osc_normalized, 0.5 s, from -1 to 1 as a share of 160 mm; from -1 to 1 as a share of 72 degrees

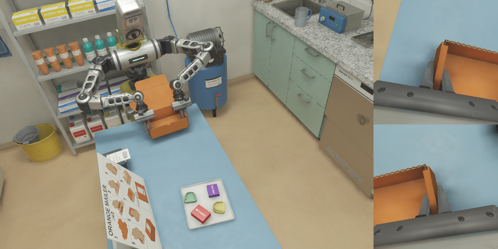R 488 -99 50, 47 -2 -88, -4 -100 0, 9. L 495 120 50, 46 -2 -89, -3 -100 1, 10. Base. Camera 1748 -256 1165, -72 22 -66, 38 92 -11

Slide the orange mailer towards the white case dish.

[-0.042, -0.067, 0.187, 0.004, 0.003, 0.028, 0.86, -0.080, -0.066, 0.187, 0.000, -0.005, 0.023, 0.89, 0.000, 0.000, 0.000]
